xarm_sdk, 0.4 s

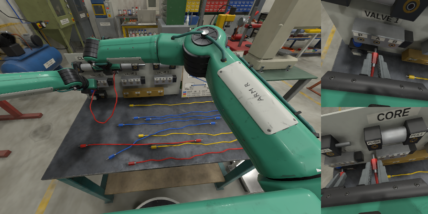R 742 186 1064, 70 -1 -71, 0 -100 1, 15. L 749 330 960, 71 -1 -71, 0 -100 1, 15. Base. Head -6 44. Camera 137 -5 1363, 71 -7 -70, -10 -100 0
right.set_servo_cartesian([742.5, 185.8, 1063.5, 179.2, -44.5, 0.7])
right.set_gripper_position(113)
left.set_servo_cartesian([749.3, 329.6, 959.8, 178.9, -45.0, 0.8])
left.set_gripper_position(113)
base.move(0.0, 0.0, 0.0)
head.move(-5.7, 44.0)

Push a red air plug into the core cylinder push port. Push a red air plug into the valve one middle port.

right.set_servo_cartesian([761.5, 179.0, 1063.9, 179.4, -44.4, 0.5])
right.set_gripper_position(0)
left.set_servo_cartesian([762.8, 329.8, 958.6, 178.9, -44.9, 0.8])
left.set_gripper_position(1)
base.move(0.2, -0.2, 0.0)
